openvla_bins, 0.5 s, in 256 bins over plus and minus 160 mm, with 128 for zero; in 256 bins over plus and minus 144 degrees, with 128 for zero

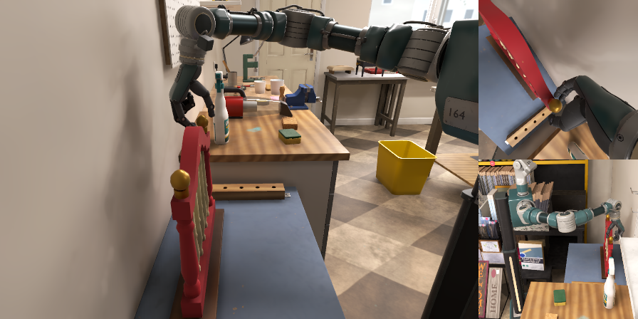R -98 -105 727, 43 70 57, -83 56 -7, 39, tips 15 19 124, 23 74 126, 6 73 125, -10 41 66, -21 39 59. Base. Camera 1295, -1 -91 -41

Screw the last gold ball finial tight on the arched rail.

130 129 126 128 78 105 105 128 128 128 128 128 128 128 128 128 128 128 128 128 128 128 128 128 128
